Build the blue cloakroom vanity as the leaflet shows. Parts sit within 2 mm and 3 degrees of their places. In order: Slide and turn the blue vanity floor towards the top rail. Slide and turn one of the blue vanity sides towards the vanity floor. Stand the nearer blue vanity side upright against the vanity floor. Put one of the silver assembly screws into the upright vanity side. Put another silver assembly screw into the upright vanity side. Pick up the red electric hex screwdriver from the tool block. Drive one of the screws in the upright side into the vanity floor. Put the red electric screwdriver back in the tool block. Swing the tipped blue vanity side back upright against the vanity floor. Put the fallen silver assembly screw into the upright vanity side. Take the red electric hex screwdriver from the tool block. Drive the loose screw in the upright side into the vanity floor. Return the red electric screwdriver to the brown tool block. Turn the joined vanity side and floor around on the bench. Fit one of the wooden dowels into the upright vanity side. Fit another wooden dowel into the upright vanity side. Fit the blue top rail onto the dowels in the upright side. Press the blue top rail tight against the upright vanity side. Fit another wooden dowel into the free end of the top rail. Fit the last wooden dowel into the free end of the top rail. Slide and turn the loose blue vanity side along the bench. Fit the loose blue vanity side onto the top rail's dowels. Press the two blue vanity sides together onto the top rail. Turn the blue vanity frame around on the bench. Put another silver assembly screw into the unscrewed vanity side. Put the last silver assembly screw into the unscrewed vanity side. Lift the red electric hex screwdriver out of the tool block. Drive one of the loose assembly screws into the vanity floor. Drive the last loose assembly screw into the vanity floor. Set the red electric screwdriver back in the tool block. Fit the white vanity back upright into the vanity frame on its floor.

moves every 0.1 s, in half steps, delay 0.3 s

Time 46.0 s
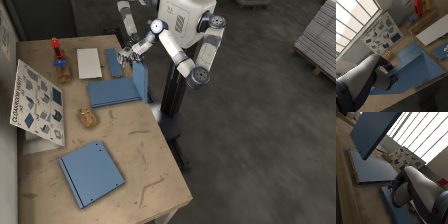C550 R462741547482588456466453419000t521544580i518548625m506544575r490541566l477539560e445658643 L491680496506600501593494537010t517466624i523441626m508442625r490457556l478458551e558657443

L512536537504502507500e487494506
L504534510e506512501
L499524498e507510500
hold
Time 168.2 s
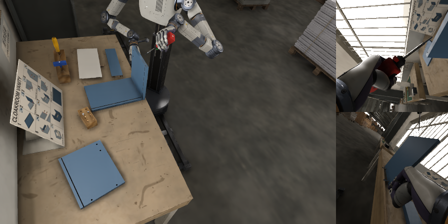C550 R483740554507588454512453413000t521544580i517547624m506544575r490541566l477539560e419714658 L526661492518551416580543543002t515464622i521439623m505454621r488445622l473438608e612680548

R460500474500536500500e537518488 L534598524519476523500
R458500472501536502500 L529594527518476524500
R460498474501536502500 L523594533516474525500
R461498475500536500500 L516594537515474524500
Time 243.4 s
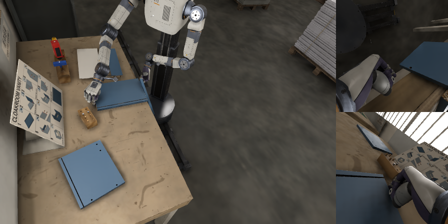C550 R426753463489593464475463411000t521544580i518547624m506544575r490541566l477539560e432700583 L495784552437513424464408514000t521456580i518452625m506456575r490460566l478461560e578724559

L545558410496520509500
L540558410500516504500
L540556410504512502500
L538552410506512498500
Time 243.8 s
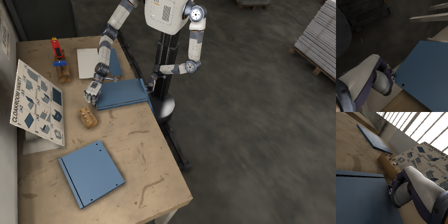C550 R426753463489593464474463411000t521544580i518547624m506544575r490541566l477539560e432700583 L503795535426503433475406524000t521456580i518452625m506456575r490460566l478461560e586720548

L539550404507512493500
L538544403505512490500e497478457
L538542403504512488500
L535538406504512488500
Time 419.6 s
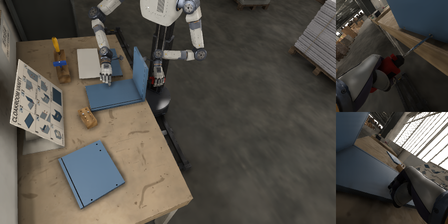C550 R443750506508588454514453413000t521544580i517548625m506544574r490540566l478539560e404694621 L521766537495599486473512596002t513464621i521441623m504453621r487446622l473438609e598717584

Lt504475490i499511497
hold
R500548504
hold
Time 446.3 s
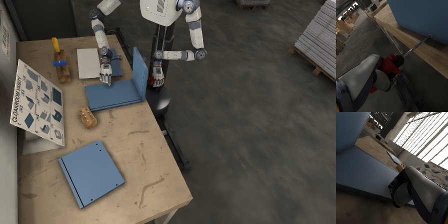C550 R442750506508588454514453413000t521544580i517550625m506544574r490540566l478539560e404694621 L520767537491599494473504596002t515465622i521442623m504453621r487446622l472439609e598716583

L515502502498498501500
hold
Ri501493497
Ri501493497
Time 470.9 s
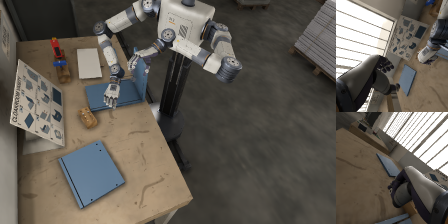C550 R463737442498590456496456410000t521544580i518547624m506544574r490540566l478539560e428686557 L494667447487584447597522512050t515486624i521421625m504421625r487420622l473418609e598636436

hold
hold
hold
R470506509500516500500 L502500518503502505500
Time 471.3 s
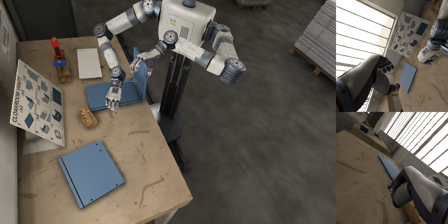C550 R464737441498590456496456410000t521544580i518547624m506544574r490540566l478539560e428686556 L495666446488584447597522512050t515486624i521421625m504421625r487420622l473418609e598636435

R440510524500530500500 L503500546505506511500
R422512533498538501500 L503502579508508516500
R423510532498540501500 L502504600513510520500
R424512529498540501500e504510526 L500510609520510520500e477532501
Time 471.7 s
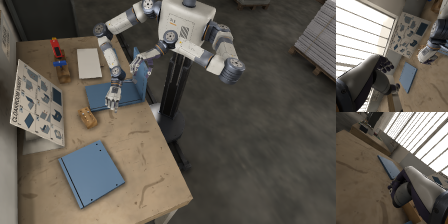C550 R460737442495590456490456411000t521544580i518547624m506544574r490540566l478539560e429687559 L495667448486584448596524512050t515486624i521421625m504421625r487420622l473418609e598637435

R426514526498538501500e501504521 L501516606525508517500
R451508517500524500500e500502512 L497522604531504511500
R481504507500510500500 L494526603533500507500
L489528599536496501500
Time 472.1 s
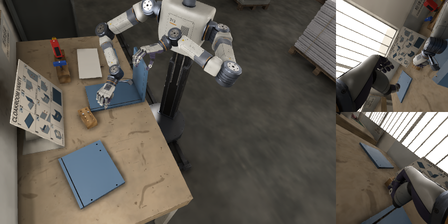C550 R444740449483589458467455417000t521544580i518547624m506544574r490540566l478539560e429689565 L496668468471586458593535509050t515486624i521421625m504421625r487420622l473418609e594643435

L488530593536490496500
L487528584531484490500
L485526578526480486500
L489518561519480485500e413506534
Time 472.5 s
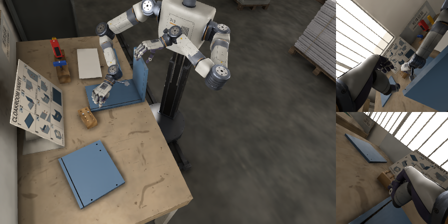C550 R440740450480589459461454420000t521544580i518547624m506544574r490540566l478539560e430690566 L494673489468592479592536518050t515486624i521421625m504421625r487420622l473418609e580652438

L492514543511482488500
L497506521
L500502507
hold
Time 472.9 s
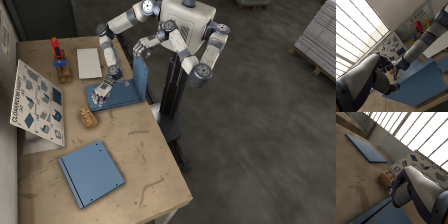C550 R440741450480589459461455420000t521544580i518547624m506544574r490540566l478539560e430690566 L493678504478597491591523536050t515486624i521421625m504421625r487420622l473418609e563655445

hold
hold
hold
hold
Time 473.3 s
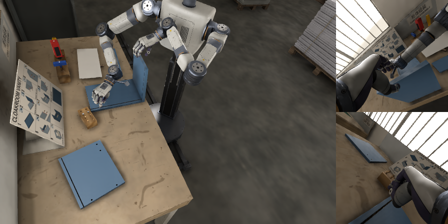C550 R440740450480589459461455420000t521544580i518547624m506544574r490540566l478539560e430690566 L492679506480598492590521538050t515486624i521421625m504421625r487420622l473418609e561655446

R498500501 L498502501
hold
hold
hold
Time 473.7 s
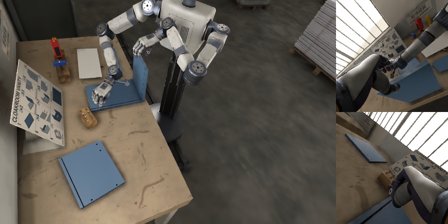C550 R440740450480589459461454420000t521544580i518547624m506544574r490540566l478539560e430690566 L492679506480598492590521538050t515486624i521421625m504421625r487420622l473418609e561655446

R500512500 L500512500
R500524500 L500524500
R501532502 L500532500
R500530500 L500530500
R500532500 L500530500
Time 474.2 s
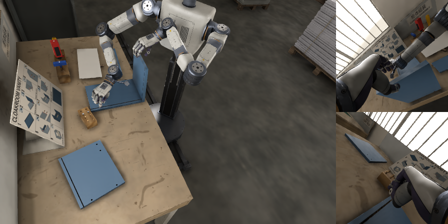C550 R440742450480589459461455420000t521544580i518547624m506544574r490540566l478539560e430691566 L492680506480598492590521538050t515486624i521421625m504421625r487420622l473418609e561656446

R500530500500502500500 L501532502
R501530502 L500532500
R500528500 L500528500
R500520500 L500518500
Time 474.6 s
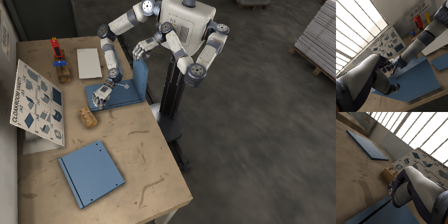C550 R440748450480589459461455420000t521544580i518547624m506544574r490540566l478539560e433694566 L492687506480598492590521538050t515486624i521421625m504421625r487420622l473418609e563660447

hold
hold
L500500500
hold
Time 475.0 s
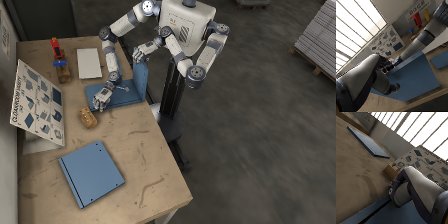C550 R440753450480589459460455420000t521544580i518547624m506544574r490540566l478539560e435696565 L492691506480598492590521538050t515486624i521421625m504421625r487420622l473418609e564662447

Lt500495500i500505500m500505500r500505499l500506500
hold
Lm500505500r500505500l500505500
Lt500496500i500504500m500505500r500505500l500505500
Li500504500m500505500r500505500l500505500
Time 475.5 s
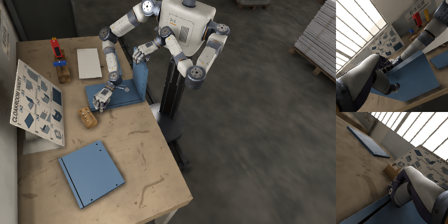C550 R440753450480589459460455420000t521544580i518547624m506544574r490540566l478539560e435696565 L492691506480598492590521538043t515483624i521425625m504425625r487424621l473423609e564662447

Lt500497500i500504500m500505500r500505500l500505500
Lt500496500i500504500m500505500r500505500l500505500
Li500504500m500505500r500505500l500505500
Lt499496500i500504500m500505500r500505500l500505500
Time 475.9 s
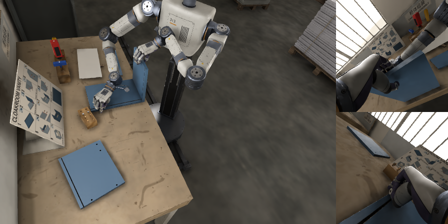C550 R440753450480589459460455420000t521544580i518547624m506544574r490540566l478539560e435696565 L492691506480598492590521538034t515479624i521430625m504431625r487429621l473429609e564662447

Lt499496500i500504500m500505500r500505500l500505500
Lt500496500i500504500m500505500r500505500l500505500
Lt500496500i500504500m500505500r500505500l500505500
Lt500496500i500504500m500505500r500505500l500505500
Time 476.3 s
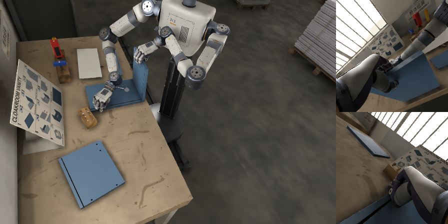C550 R440753450480589459460455420000t521544580i518547624m506544574r490540566l478539560e435696565 L492691506480598492590521538024t515474624i521435625m504437625r487436621l473435609e564662447

Lt500496500i500504500m500505500r500505500l500499500
Lt500498500i500504500m500500499r500501500l500499500
Lt500501500i500504500m500499499
Li500505500
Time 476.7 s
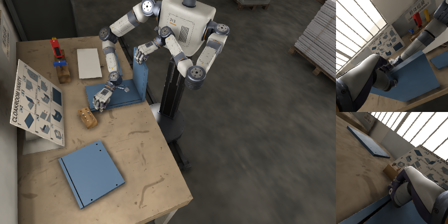C550 R440753450480589459460455420000t521544580i518547624m506544574r490540566l478539560e435696565 L492691506480598492590521538015t515471624i521440625m504442626r487441622l473439609e564662447

Lt501488497i500505498m500504499r500502499
Lt504467487i499516493m501510496r501505498l500502500
Lt507452472i499525486m501515493r501507497l500503499
Lt508450467i499528484m501516491r501508497l500503499
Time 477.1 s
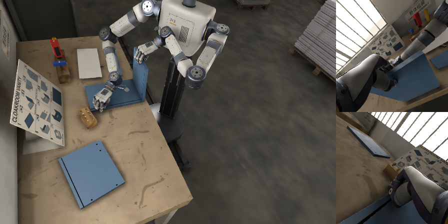C550 R440753450480589459460455420000t521544580i518547624m506544574r490540566l478539560e435696565 L492691506480598492590521538013t515470624i521442626m504441625r487441622l473438609e564662447

Lt508450468i499529484m501517492l500503499
L500500500500498500500t508451468m501517491
hold
Lm496517491r501508497l501503500
hold
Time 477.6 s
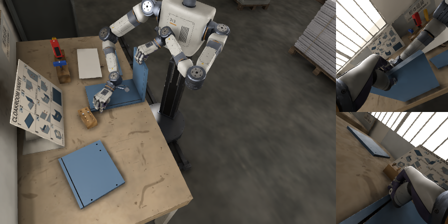C550 R440753450480589459460455420000t521544580i518547624m506544574r490540566l478539560e435696565 L492691506481598492590521538009t516467624i521442625m507442625r487441622l472439609e564662447

R498500504 L500496500
R497500507 L502494499
R500500512e494494506 L511492495501502502500
R509500514e495494508 L525488487501506502500
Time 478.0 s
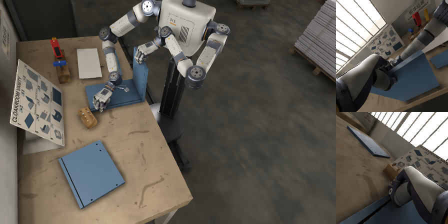C550 R440753450480589459460455420000t521544580i518547624m506544574r490540566l478539560e434696566 L492691506481598492590521538009t515467624i521443625m500442625r487441622l473439609e564662447

R517498513 L546488476498512501500e563484469
R525498513500498500500 L563488465498518501500e597480459
R523498514 L570492453499524503500r501508497l500503499e630480462
R516500514i499500500 L566492447501528502500
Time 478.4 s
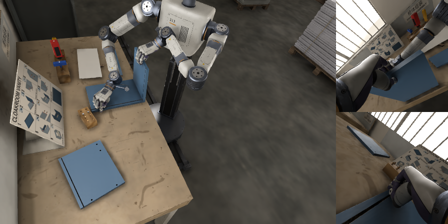C550 R440753453480589459460455420000t521544580i518548624m506544574r490540566l478539560e434695567 L495691505481598493592520534009t515467624i521443625m500443625r487442621l473440609e570661443

R508500516 L557492440498532501500
R498500520 L546492438498534501500
R491500523500504500500 L536492434499534503500
R489498524 L528492432501534502500t507451468m505518491
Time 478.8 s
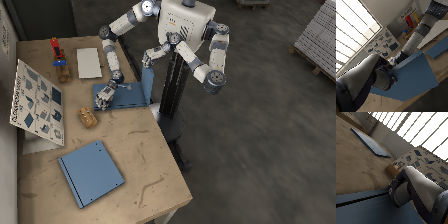C550 R444753455480589459461455420000t521544580i517548625m506544574r490540566l478539560e434695569 L508691495480598497597520517009t515467624i521443625m500443625r487442622l472440609e598657437

R487498525500506500500 L520490431501534502500
R486500526500506500500 L510490430501534502500
R485502529500506500500 L503490430499534503500
R484500531500506500500i500498499 L496490429499534503500i499528485m505518489
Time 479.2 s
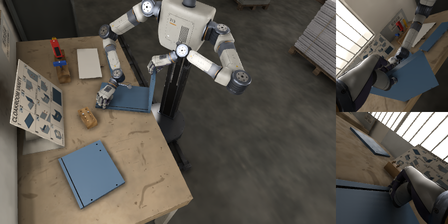C550 R442753459480589459460455421000t521544580i517549625m506544574r490540566l478539560e433694572 L514691482480598502598520492009t515467624i521443625m500443625r487442622l472440609e621649438

R485500533500506500500i500497499 L491490430499534503500
R488500534500506500500 L486490433501534502500
R490500533500506500500i500498499 L480492435500536500500m500517490
R489500535500508500500i501495498 L476492437498536501500
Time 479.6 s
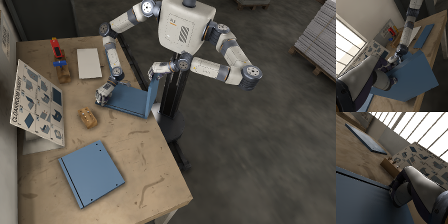C550 R439753465478589461456455422000t521544580i517550625m506544574r490540566l478539560e432693577 L515691469481598507593520468009t515467624i520443625m503443626r487442622l472440609e625645439

R491500534500508500500 L471492440499536503500i499527485m497516491
R492500536500506500500e493486519 L469492444499536503500e434512490
R495498536500506500500i500499500 L464494447501534502500e423508490
R499498536500506500500 L461486446500534500500m505518489r501508497e415502493
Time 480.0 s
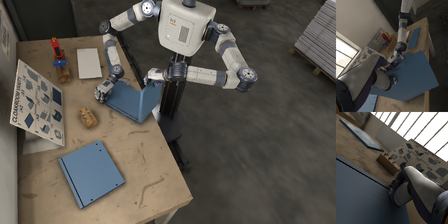C550 R437753471476589462452455425000t521544580i517549625m506544574r490540566l478539560e432691582 L511691456484598511581520446009t516468624i521444625m509443625r487442622l473440609e616650437

R500500538i500497499 L458486449500534500500e405498496
R502500537500504500500i501493498 L455486451498534501500e397494502
R503500538500504500500i501493498 L451492453498534501500e388492510
R504500536500506500500i501493498 L452492455501534502500e380490519
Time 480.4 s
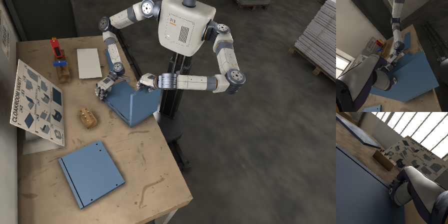C550 R436753478474589463449455427000t521544580i517552626m506544574r490540566l478539560e431688586 L503690445487598516565521427009t515468624i521443625m501443625r487442622l472440609e599652436

R499500529i501493498 L462494463501526502500e395488521
R493500519500504500500 L471496473500518500500e421488524
R491498508 L487498487498508501500e457490511
R494498502500502500500i500496499 L497498495e486498504
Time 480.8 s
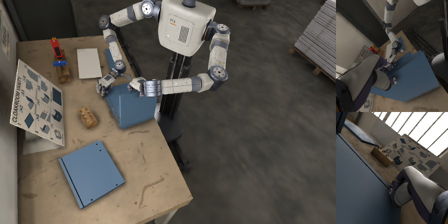C550 R436753485473589464447455428000t521544580i517548624m506544574r490540566l478539560e430686590 L494690435491598519544521413009t515468624i521443625m502443625r487442622l472440609e576650439

R496496498 L504496500e503500498
Ri500501500 Le503500498
R500500500
Ri499504502 L500494500
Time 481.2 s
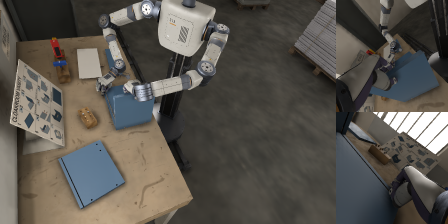C550 R434753486473589464445455429000t521544580i518543623m506544574r490540566l478539560e430686590 L491691433492598519538520410009t515468624i521443625m502443625r487442622l472440609e570650441

Ri500502501
Ri500501501
Ri500501501
hold
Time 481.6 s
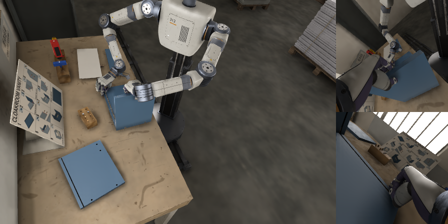C550 R434753486473589464445455429000t521544580i517546624m506544574r490540566l478539560e430685590 L491691433492598519539520410009t515468624i521443625m502443625r487443622l472440609e570650441

hold
L500502500500500500500t503459478i499521490m503515491r501506497
Lt500485495i499507497m501505497r500502499l500501500
L499502498t500501500i501499500m500499500r500499500l500499500
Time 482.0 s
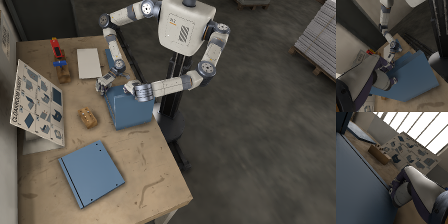C550 R434753486473589464445455429000t521544580i518547624m506544574r490540566l478539560e430685590 L491691433492598519539520410009t515468624i521443625m502443625r487443622l472440609e570650441

Lt501503500i502497500m500497500r500497500l500496500
Lt500504500i501496500m500495500r500495500
Lt500514500i501483500m500483500r499484500l500488501
Lt500517500i500480500m501484500r500486500l500483500
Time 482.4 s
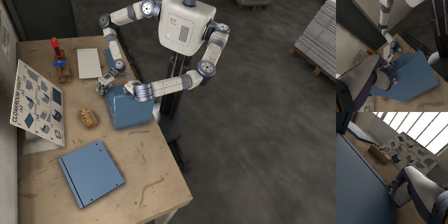C550 R434753486473589464446455429000t521544580i518548624m506544574r490540566l478539560e430685590 L491691433492598518538520410013t515470624i520441625m502442625r487441622l472440609e569650442

Lt500512500i500485500m502485500r501487500l501486500
Li500494500m502493500r501492500l500491499
Li500499500l500496500
hold
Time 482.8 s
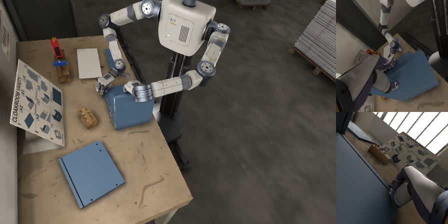C550 R434753486473589464445455429000t521544580i518548624m506544574r490540566l478539560e430685590 L491692433492598519539520410045t515484624i521423625m502426625r487426622l472424610e569650442

L502500499t500499500
hold
hold
hold
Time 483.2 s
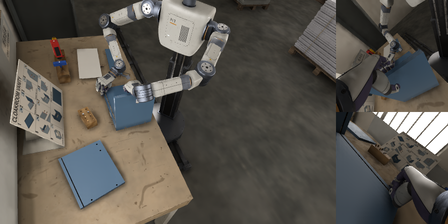C550 R434753486473589464445455429000t521544580i518548624m506544574r490540566l478539560e430685590 L491692433492598519539520410051t515486624i521421625m504421625r487420622l472418609e569650442

R500468500 L500486500
R500436500 L500472500
R500414500 L506454494e504472495
R500416500 L518448487e513470494
R500416500 L540452470e523472488
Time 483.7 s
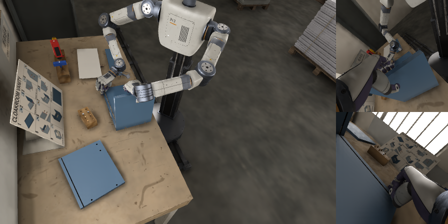C550 R434747486473589464445455429000t521544580i518548624m506544574r490540566l478539560e429683591 L491689432492598519539520410050t515486624i521421625m504421625r487420622l472418609e570649441

R499422498 L563466453e536480486
R502450499 L577476439e539486487
R502480499 L582480436e537486488
L570484446
